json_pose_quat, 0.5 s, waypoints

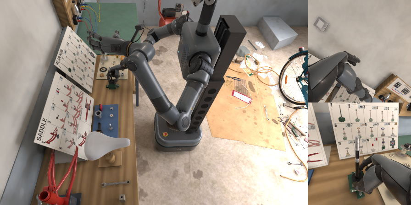R 580 -7 852, 22 49 -84, 84 -54 -9, 16, tips 18 24 124, 26 69 125, 6 45 65, -14 43 57. L 548 169 1321, 39 -91 -16, -92 -38 -8, 96, tips 17 13 122, 29 -106 123, 6 -107 125, -18 -107 121. Base. Camera 404 876 1754, -9 -60 -79, -100 6 7
{"right": {"position": [0.580, -0.007, 0.852], "rotation": [0.172, -0.848, -0.450, -0.220], "gripper": 0.016, "thumb": [0.018, 0.024, 0.124], "index": [0.026, 0.069, 0.125], "middle": [0.006, 0.045, 0.065], "ring": [-0.014, 0.043, 0.057]}, "left": {"position": [0.548, 0.169, 1.321], "rotation": [0.335, 0.617, -0.445, 0.556], "gripper": 0.096, "thumb": [0.017, 0.013, 0.122], "index": [0.029, -0.106, 0.123], "middle": [0.006, -0.107, 0.125], "ring": [-0.018, -0.107, 0.121]}, "base": [0.000, 0.000, 0.000]}

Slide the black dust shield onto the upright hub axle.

{"right": {"position": [0.580, -0.007, 0.853], "gripper": 0.018, "thumb": [0.018, 0.023, 0.124], "index": [0.026, 0.071, 0.125], "middle": [0.006, 0.045, 0.064], "ring": [-0.013, 0.043, 0.057]}, "left": {"position": [0.548, 0.169, 1.320]}}
